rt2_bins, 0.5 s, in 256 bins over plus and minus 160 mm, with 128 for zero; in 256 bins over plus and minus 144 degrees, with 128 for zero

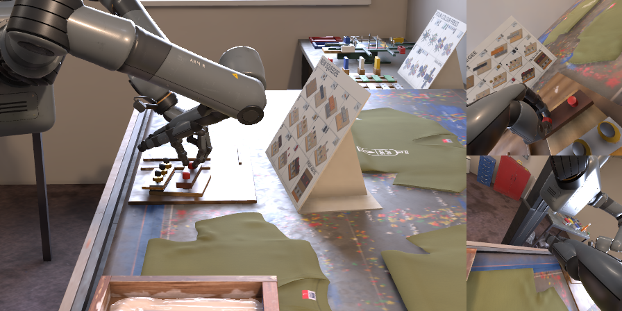R 321 -350 191, -2 4 -100, -51 86 5, 28, tips 58 103 74, 33 143 96, 6 153 101, -22 145 97. L 459 50 62, 1 2 -100, -87 49 0, 7, tips 17 -35 123, 25 -59 124, 6 -59 124, -14 -43 56. Base. Camera -84 -1615 657, 35 88 -32, 93 -37 0

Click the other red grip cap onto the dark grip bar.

0 128 128 128 128 128 128 179 128 128 128 128 128 128 128 128 128 128 128 128 128 128 130 128 128 128 255 128 128 128 128 128 128 128 128 128 128 128 128 128 128 128
